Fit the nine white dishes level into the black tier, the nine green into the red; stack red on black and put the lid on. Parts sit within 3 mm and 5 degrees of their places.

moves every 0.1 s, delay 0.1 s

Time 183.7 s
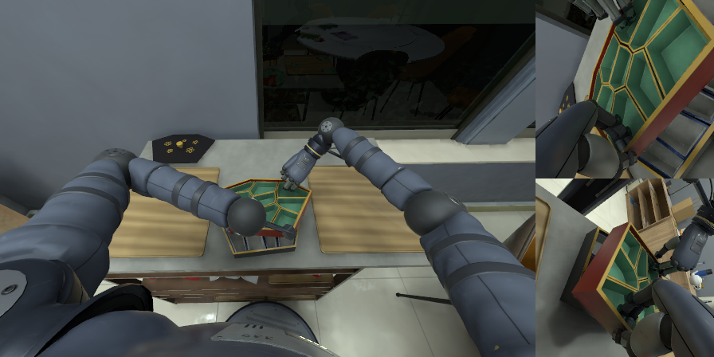C552 R518632344468593520445499416003t516537624i525556625m507555625r490542556l478542551e580583288 L478631304461591487491482402004t515464624i523445625m507446625r490457556l478458551e419578313 E513551

L500499498498500500500
L500499499
hold
R500498500501499499500 L500500498
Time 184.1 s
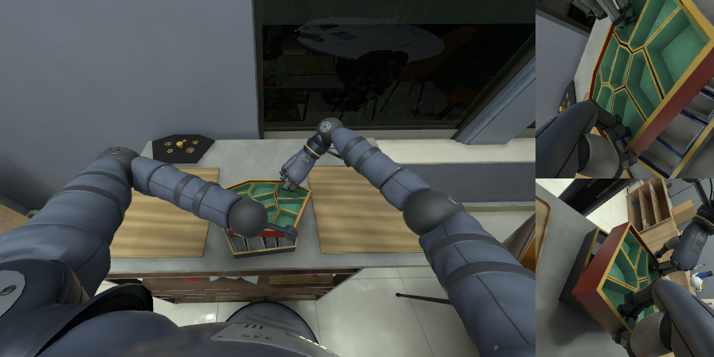C552 R518632344468593520445499416003t516537624i525556625m508555625r490542556l478542551e581583288 L478631304461591486491481402004t515464624i523445625m507446625r490457556l478458551e419578313 E513551

R498498498502497500500 L502500492500498500500e511489507
R496498495503495502500 L504500486502495501500e525477516
R494497492504492503500 L505500481503492503500e540470519
R492496491506490503500 L506500478504490504500e549471517
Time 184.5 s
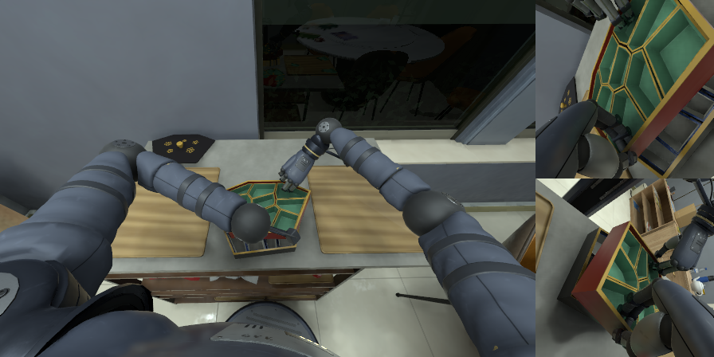C552 R517631342466592521450501413003t516537624i525556625m508555625r490542556l478542551e581583288 L480632300461591486497484401004t515464624i523444625m507446625r490457556l478458551e430570319 E513551

R492496491506490503500 L505500479504490504500t498462479e544479512
R493498493504492502500 L503501484503492503500t498462479e535488505
R496502496502496501500 L501504491e521491502
R498506499t502537480 L500507496e509494501
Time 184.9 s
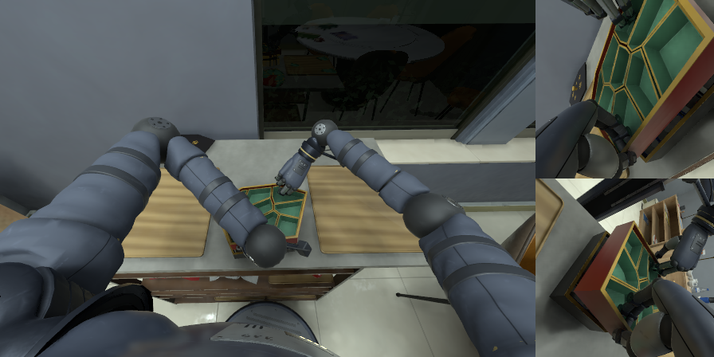C552 R513631339460589522462505408004t516537624i525556625m508555625r490542556l478542551e580584288 L481633293458590487511491401004t514464624i523444625m507445625r490457556l478458551e445564322 E513551

R500506500 L500506498e504495501
R500503499 L500504498e504494501
R500501497501500500500 L499501496e504493501
R498499496 L498500495e503493501
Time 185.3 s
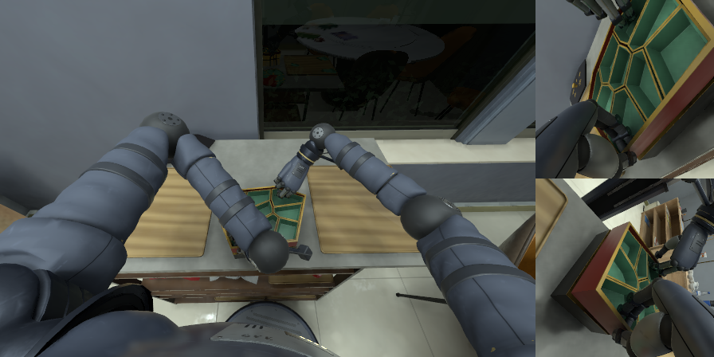C552 R513633339459589521462505408003t516537624i525556625m508555625r490542556l478542551e580585287 L481635292458590487511491401004t514464624i523444625m507445625r490457556l478458551e449561323 E513551

R498498497 L498499495e502493501
R499499498500500500500 Le502492501
R501501499 L500500498498500500500e504489501
R501502501499500501500 L501500500497500500500e503489500
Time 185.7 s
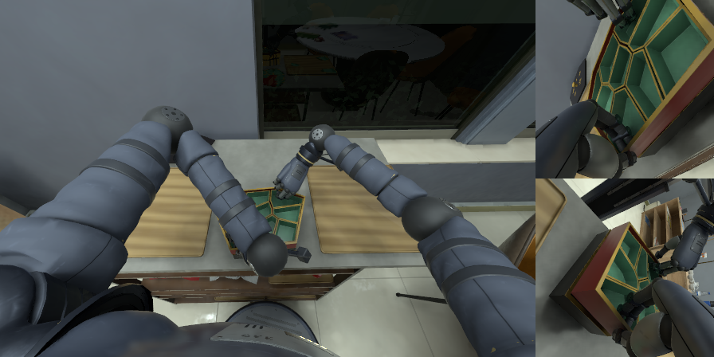C552 R512634338459589521462505408004t516537624i525556625m507555625r490542556l478542551e581586287 L481635291458590487511491401004t514464624i523444625m507445625r490457556l478458551e451558323 E513551

R501503501498500501500 L500500500497501500500e501491500
R501504501498500501500 L500500500497501500500e500490501
R501503501 L501501500497500500500
R501503502 L501501501497500500500
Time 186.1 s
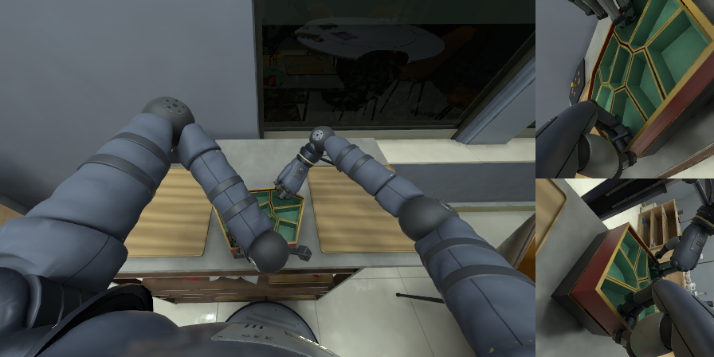C552 R512635338457588519462502407003t516537624i525556625m507555625r490542556l478542551e579586287 L481635291457589485511489401004t514464624i523444625m507445625r490457556l478458551e453554323 E513551

R501503502 L501502500
R501503501 L500503500
hold
R501503502
L500503500
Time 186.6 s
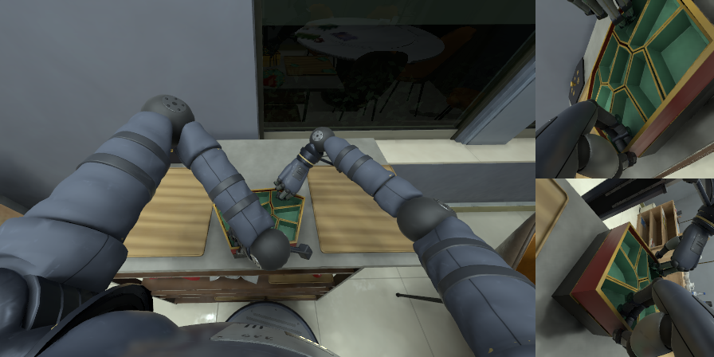C552 R512636339457588519462501407004t516537624i525556625m507555625r490542556l478542551e579587288 L481635292456588484512488401004t514464624i523445625m507446625r490457556l478458551e452554324 E513551

hold
Lm498515492
R502499501501500501500t503537480 L501500500500501501500
R503495500502500502500 L501497499501501502500
L502497499m496516491
R503496499 L503498498
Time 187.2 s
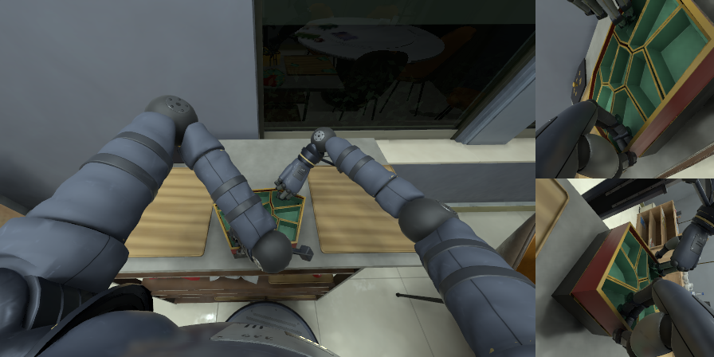C552 R513635338455587520462502407004t516537624i525556625m507555625r490542556l478542551e581587286 L481634291454588486512490401004t514464624i523445625m509445625r490457556l478458551e455554323 E513551

L502499497
R502498499
R501499500 L500500499499500499500m495517490
R500500501500500499500 L499501500498500499500
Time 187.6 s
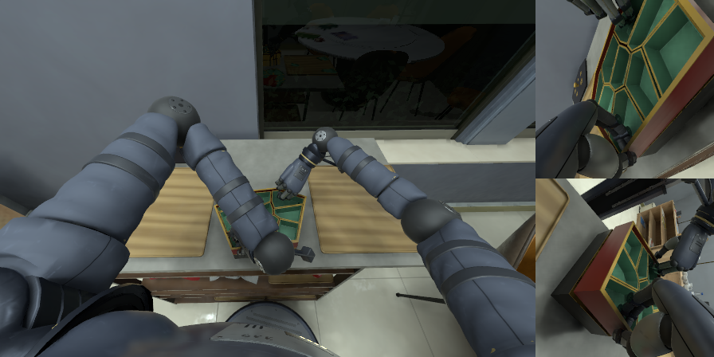C552 R513635338455587520462502407004t516537624i525556625m508555625r490542556l478542551e581587286 L482635291454588486512490401004t514464624i523445625m509445625r490457556l478458551e455555323 E513551

R499501501 L498501499497501499500t500462479
R499501501500500498500 L498501499498501498500t500462480m497517491
R499502501 L498501500498500498500
R499502502500500499500 L498502500
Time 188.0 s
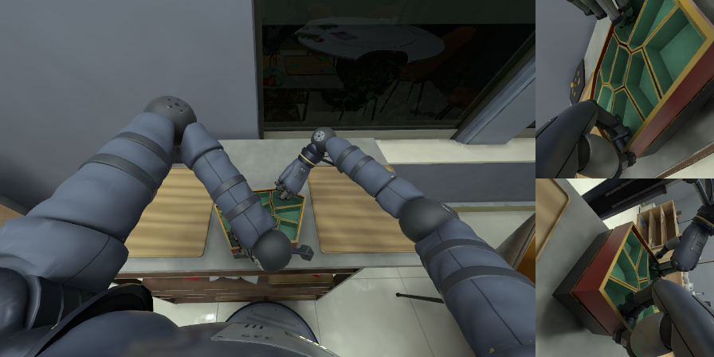C552 R513635338457588519462502407004t516537624i525556625m507555625r490542556l478542551e579587287 L481635292456589484511488401004t513464624i523444625m505446625r490457556l478458551e452554323 E513551

L498503500t501462480m500515492
R499503501 L498503500
R499504501
Lt499462479m495517490
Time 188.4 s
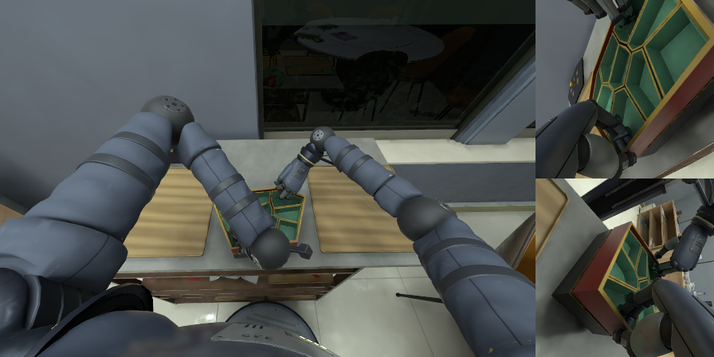C552 R513636339457588519462502407004t516537624i525556625m507555625r490542556l478542551e579587288 L481636292456589484512488401004t515464624i523445625m510445625r490457556l478458551e452555324 E513551

R500499501500500500500
hold
Rt502529487i496485494m498486493 Lt499470486i498515493m497513493
Rt500510497i498495498m499495498 Lt499489497i499505498m499505498
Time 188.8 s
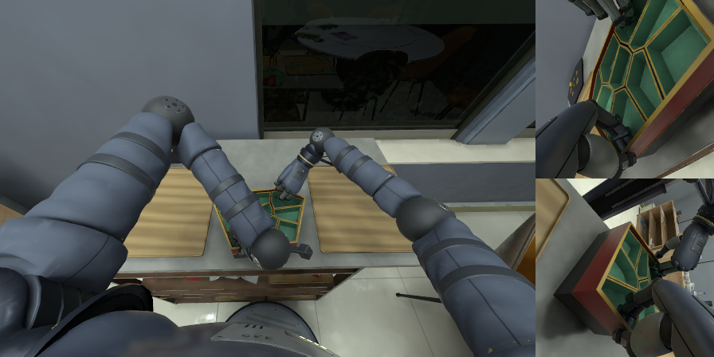C552 R513636339457588518462501407004t516537624i525556625m508555625r490542556l478542551e578587287 L481636292457589484512487401004t514464624i523445625m508445625r490457556l478458551e452555323 E513551

R500500501t500499500i500501500m499501500 Lt500501500i499499500m500499500
Rt499498500i500502500m499502500 Lt500502500i499498500m500498500
Rt499497500i500502500m500503500 Lt500503500i500497500m501496500
Rt500496499i500503499m500503499 Lt500504500i500497500m501495500
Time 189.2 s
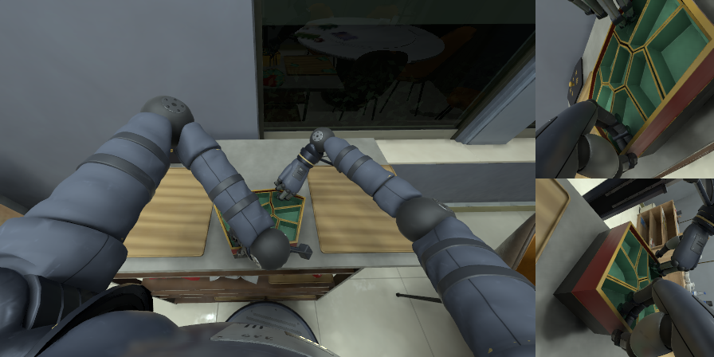C552 R513636339457588519462501407009t516535624i525559626m508558625r490542556l478542551e578587288 L481636292457588483511487402009t514467625i523442625m509444625r490457556l478458551e452555323 E513551

Rt500493500i500507499m500508500r500500503l501498502 Lt500507500i500491500m500490500r500502504l500502503
Rt499494500i499507499m499507500r500499504l501498506 Lt500504500i500493500m499493500r500501504l500501503
Ri499504501r500498507l500499504 Lt501502500i500496500r500502507l501502505
Rt499499500l500499502 Lm498499500r500501504l501501503
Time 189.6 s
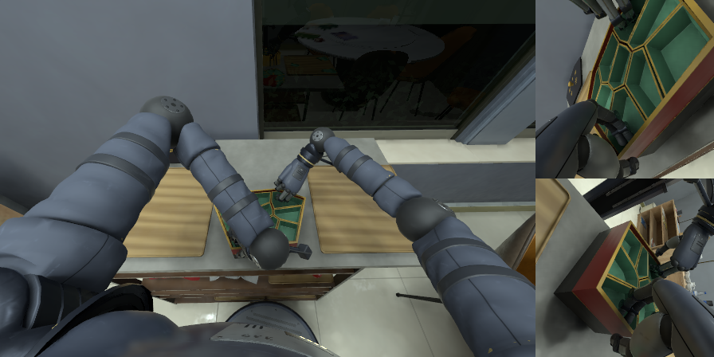C552 R513636339457588519462502407023t515528624i524566625m507565625r490542560l479540555e578587287 L481636292457588483511486402023t514473625i523434625m509434625r490458559l478459554e452555323 E513551

R500498499r500501503l500500502 L500499500t501503500i501497500m498497500r500499503
R500490499r500500502 L500492500t500510500i501490500m499490500r500500502l500500502
R500481500r500500502 L500483500r500501503e499485501
R501476499500501500500l500500502 L499477502i500494500m500494500e499473500
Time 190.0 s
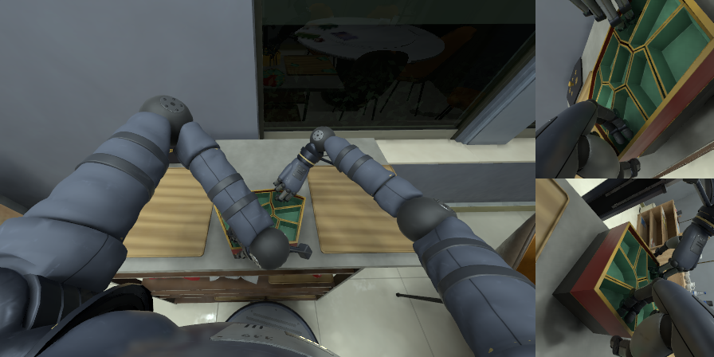C552 R513633339457588519462502407024t515528624i524566626m507566625r490541565l478540557e580585288 L481633291457589483511486402036t515479625i524427625m507428625r490459564l478460557e451552323 E513551

R502476497499503499500 L495477506l501500502e495466499
R505484493498507499500 L489482516501498499500e480472498
R507495489498511498500l501500501 L483488525502497497500e464479497
R510501486497514497500 L477494534502497496500
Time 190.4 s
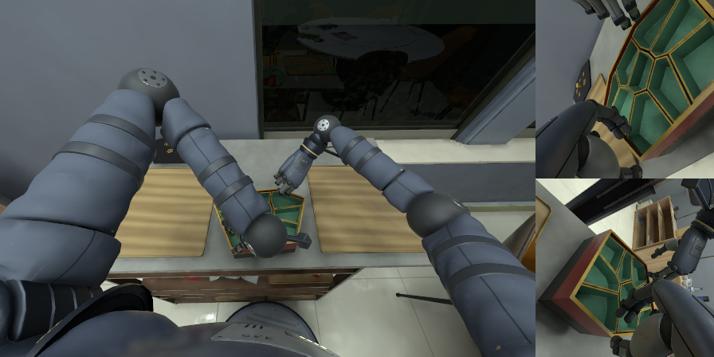C552 R514625337460589521455501411024t515528624i524566626m507566625r490541566l478539559e586585286 L478625297458589483513487402043t515482625i524424625m507424625r490460566l479460559e442539323 E513551

R511500485496516497500 L473498539502496496500e442491491
R512499485495518498500 L471500541503496496500e442496487
R512498485495518498500 L472500541504496496500
R513497486495517498500e525500483 L472500540504496496500e452501482
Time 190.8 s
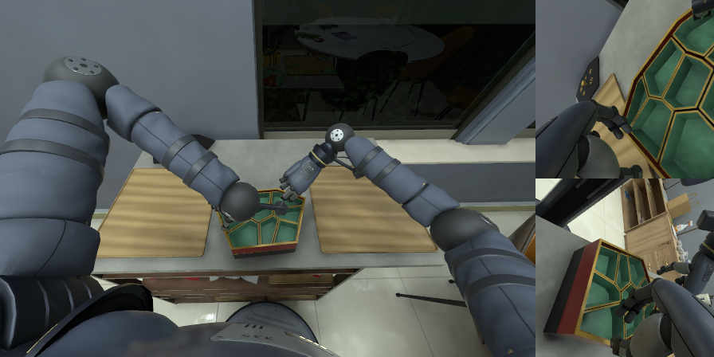C552 R520626330470592524434498425024t515528624i524566626m507566625r490541566l479539560e598588278 L466624314465592484518490402043t515482625i524424625m507424625r490460566l479460559e419537317 E513551

R513496487495517499500 L472499541504496496500e453509479
R513495488495518499500 L472499541504496496500e454515477
R513495489494518499500 L472500541504496496500e459518477
R513494489494517500500 L472500541504496496500e470512480
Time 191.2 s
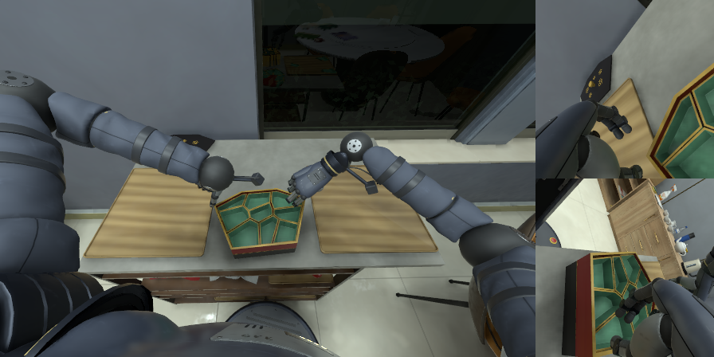C552 R526623325479595524416495446024t515528624i524566626m507566625r490541566l479539560e607587271 L454624332472595487523494403043t515482625i524424625m507424625r490460566l479460559e399542307 E513551

R513493490495517500500 L472500540504496497500e477505483
R514493491495517500500 L473499540504496497500e483503486
R514492491494518500500 L473499541504496496500e486501488
R514491492495518501500 L472499541504496496500
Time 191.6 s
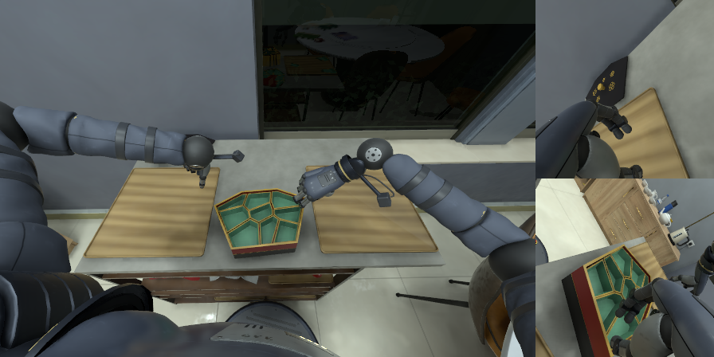C552 R532621320485597521405492470024t515528624i524566626m507566625r490541566l479539560e615585263 L442624350477597490529497404043t515482625i524424625m507424625r490460566l479460559e391543301 E513551

R514490493495517501500 L472500540504495496500
R514489494495517501500 L473500540505495496500
R514488495495517502500 L473500541505496497500
R514487495495518503500 L472500541504496497500
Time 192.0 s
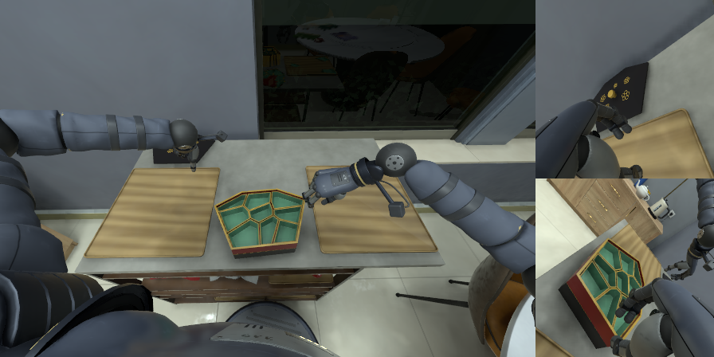C552 R538616317489598517401489497024t515528624i524566626m507566625r490541566l479539560e622583256 L429624368483598494536501407043t515482625i524424625m507424625r490460566l479460559e389546299 E513551

R514487496495518502500 L473499541504496496500e504502504
R514486496495517502500 L473500540505496497500e507502507
R515484497496517503500 L474500541505496497500e509502508
R515484498496518504500 L474500541505496497500
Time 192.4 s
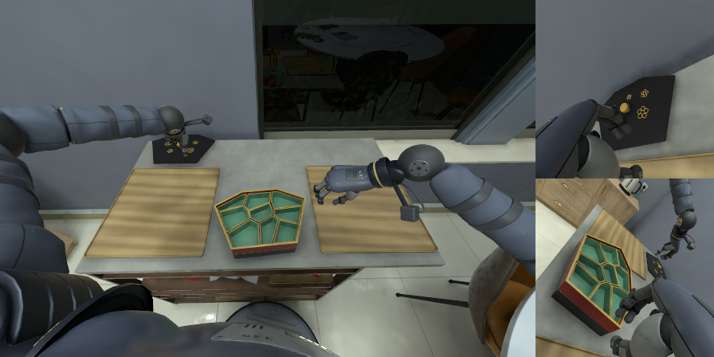C552 R545610316489599513404486525024t515528624i524566626m507566625r490541566l479539560e628579248 L417624386488599499541504409043t515482625i524424625m507424625r490460566l479460559e392547302 E513551

R515484498496518504500 L474501541505496497500
R515483499496517504500 L474509540505496497500
R514482500497517504500 L475516540505496497500
R512484501498514503500 L479521534504496498500
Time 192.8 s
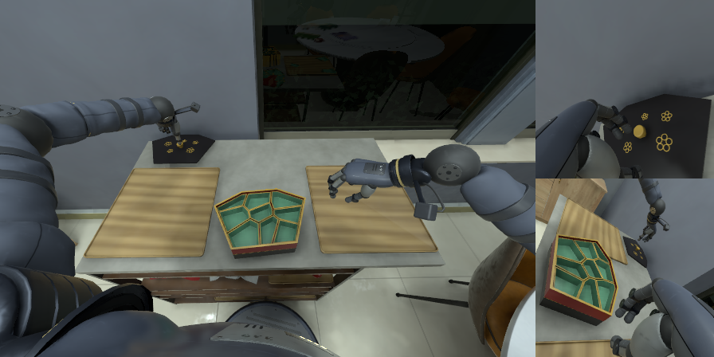C552 R551603315486598510415482550024t515528624i524566626m507566625r490541566l479539560e632575242 L405626404493600505547508412043t515482625i524424625m507424625r490460566l479460559e399552308 E513551

R509488500498511502500 L485522526503497498500
R506493500499506502500 L492514514
L499505505
R500500499500500500500
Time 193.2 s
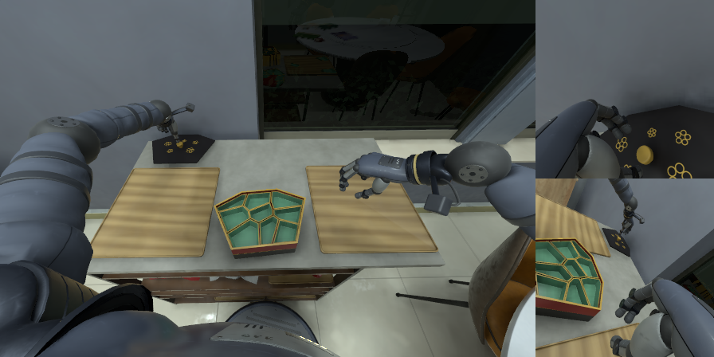C552 R554598315484598510424481562024t515528624i524566626m507566625r490541566l479539560e633573238 L398633413495600508550509414043t515482625i524424625m507424625r490460566l479460559e407559312 E513551

L502501500501500500500
hold
hold
hold
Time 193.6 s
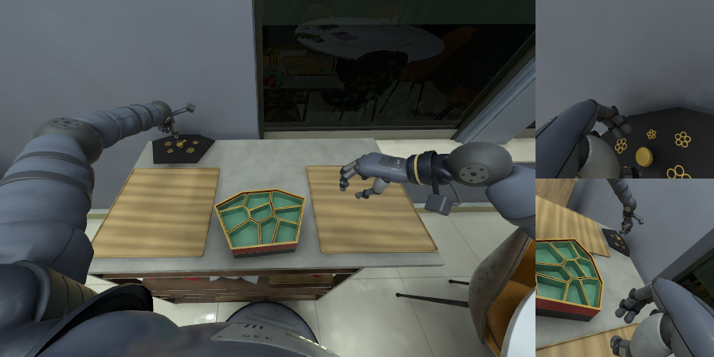C552 R554598315484598510424481562024t515528624i524566626m507566625r490541566l479539560e633573239 L399633413495599509550510414043t515482625i524424625m507424625r490460566l479460559e407560312 E513551

R500499500
L501499500
hold
L501500500
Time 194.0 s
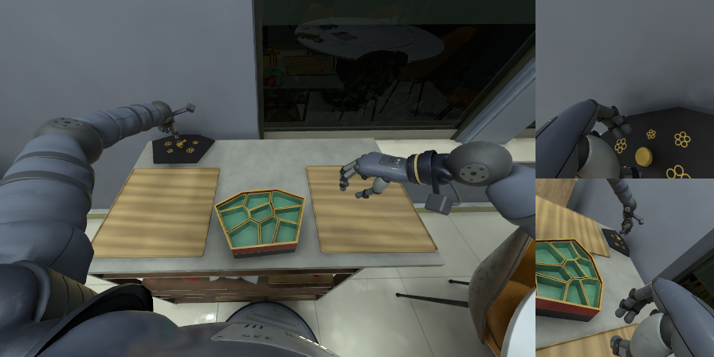C552 R554598315484598510424481562024t515528624i524566626m507566625r490541566l479539560e633573239 L399633413495599509550510414043t515482625i524424625m507424625r490460566l479460559e407559313 E513551

hold
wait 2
L499505500
L498511500500499500500
L499516500
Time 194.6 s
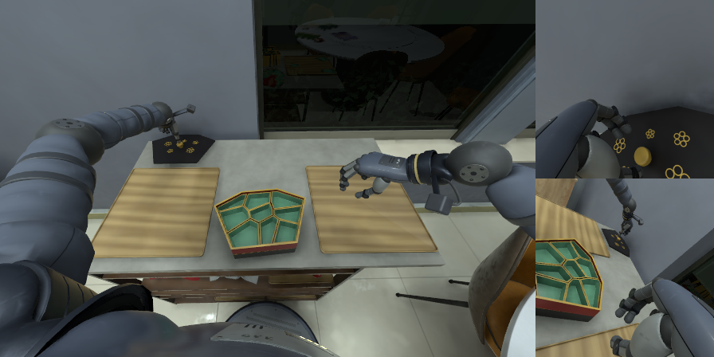C552 R554598315484598510424481562024t515528624i524566626m507566625r490541566l479539560e633573239 L399636413495599509551510414043t515482625i524424625m507424625r490460566l479460559e408561313 E513551

L499518500
L500519500
L500517500
L500513500
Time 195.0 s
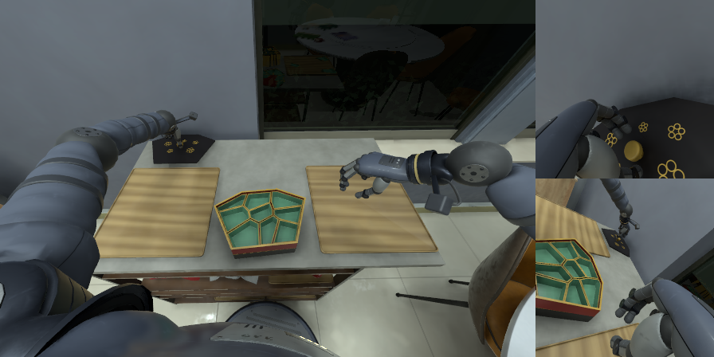C552 R554598315484598510424481562024t515528624i524566626m507566625r490541566l479539560e633573239 L398644413495600509551510414043t515482625i524424625m507424625r490460566l479460559e412567314 E513551

L500510500
L500506500
L501504500
L500503500
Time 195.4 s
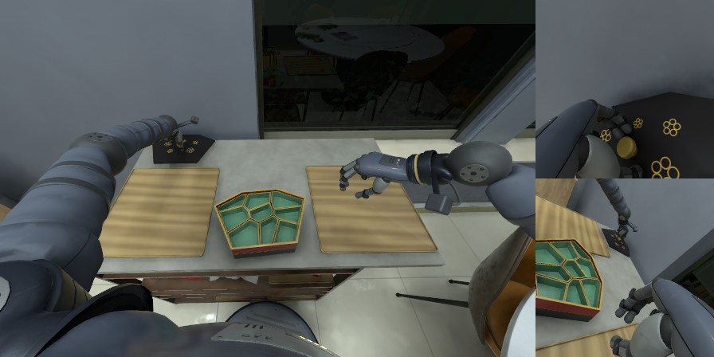C552 R554598315484598510424481562024t515528624i524566626m507566625r490541566l479539560e633573239 L398646414495599509551510415043t515482625i524424625m507424625r490460566l479460559e414569314 E513551

hold
hold
Lt501495500i500504500m500504500
Lt501487500i500512500m500512500
Li500512500m500512500
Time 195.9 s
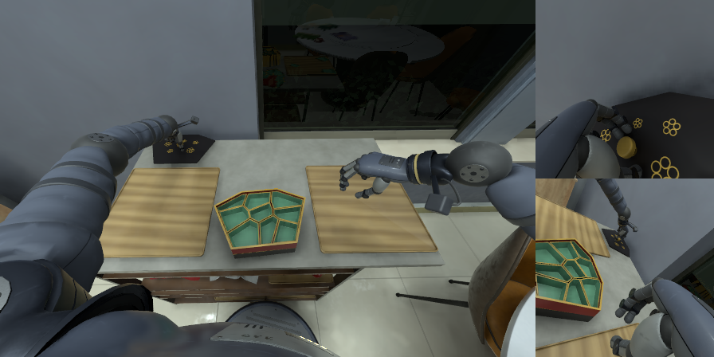C552 R554598315484598510424481562024t515528624i524566626m507566625r490541566l479539560e633573239 L399646414495600509551510414040t515481625i524427625m507427625r490460566l479460559e414569314 E513551

hold
Lt500496498i499501499m499502498r500500499l500500499
Lt501490496i499503498m499504497r500500497l500500497
Lt501486495i499506498m499507497
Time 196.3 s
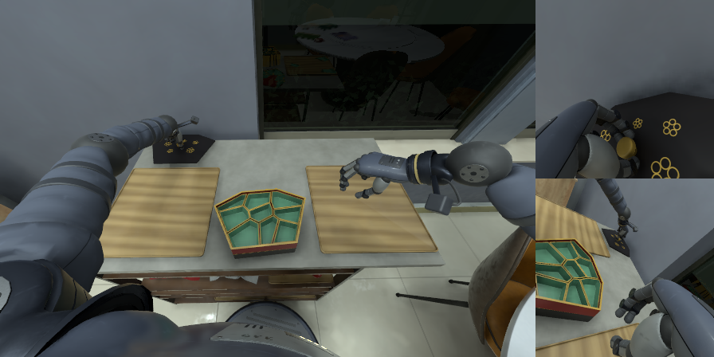C552 R554598315484598510424481562024t515528624i524566626m507566625r490541566l479539560e633573239 L399647414495600509551510414022t515471624i524434625m506433625r490460565l479460559e414570314 E513551

R500500500 Lm500507497r500500497l501500498
Lt501487496i499508498m500509497r500500497l501499498
Ll501499498
Lr500500497l500500498
Lm500509497l500500498
Lr500499497l500500498
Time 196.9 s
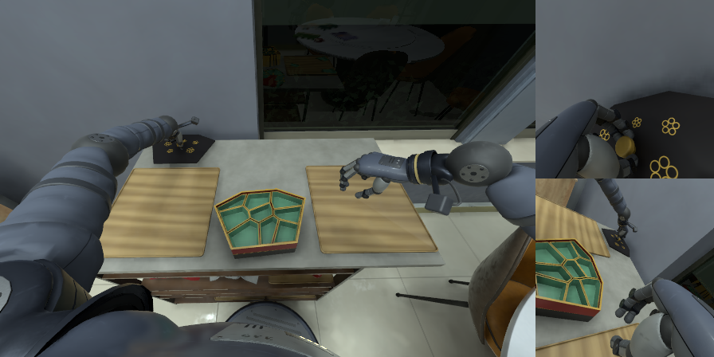C552 R554598315484598510424481562024t515528624i524566626m507566625r490541566l479539560e633573239 L399647413495600508551510414019t515469623i524435625m506434625r490460559l479460553e414570314 E513551

L499500500
Lr500499498l500499498
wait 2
L499499500r500498499
L499497500
L499493500
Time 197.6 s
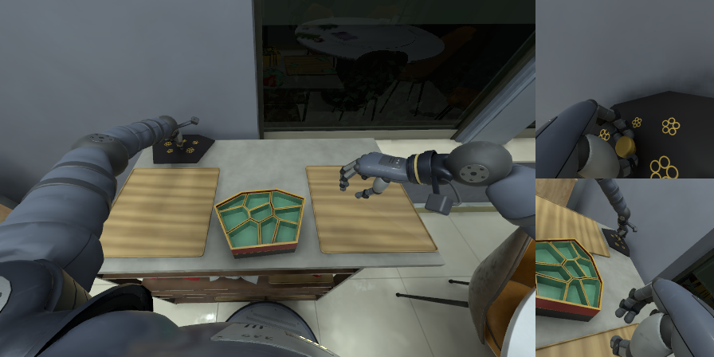C552 R554598315484598510424481562024t515528624i524566626m507566625r490541566l479539560e633573239 L398647413495600508551510414019t515469623i524435625m506434625r490458556l478459551e413569314 E513551

L500487500e494487501
L501481500
L501475500t501487497i499507498m500508497
L502472498
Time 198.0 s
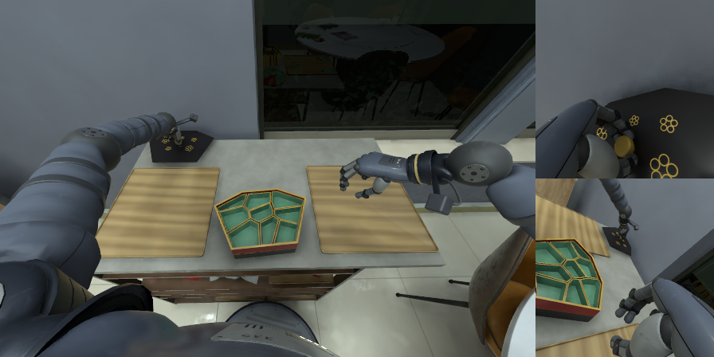C552 R554598315484598510424481562024t515528624i524566626m507566625r490541566l479539560e633573239 L398642413495599509551510415016t515468623i524437624m506436625r490457556l478459551e410563313 E513551

L504472496
L508476491t501486496i498509498
L513480487
L519482481
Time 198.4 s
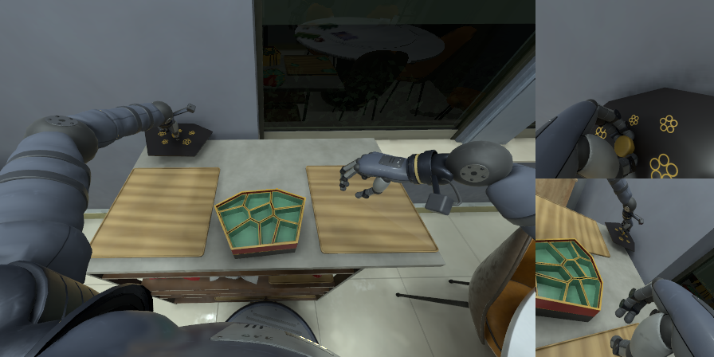C552 R554598315484598510424481562024t515528624i524566626m507566625r490541566l479539560e634573239 L401631411495599509551510415015t515467623i524437625m506438624r490457556l478459551e403555310 E513551

L524482476500499500500t502485495m500506498e482481490
L529482471e484480488
L532483468
L534487466499499500500
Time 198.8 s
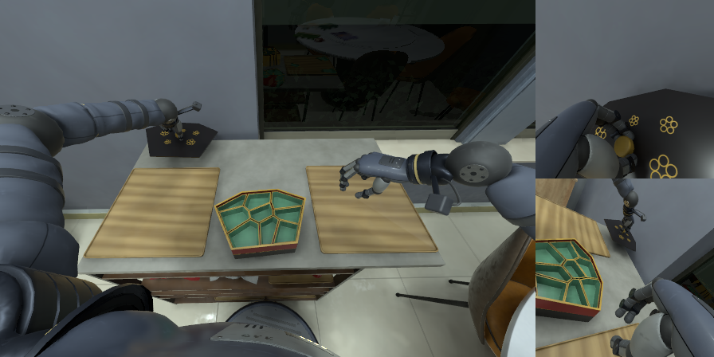C552 R554598315484598510424481562024t515528624i524566626m507566625r490541566l479539560e633573239 L412624400494599509552511415015t515467623i523437625m507438625r490457556l478459551e396548305 E513551

L534491466
L534495466
L535498466e499496499
L534499466499499500500e503495502
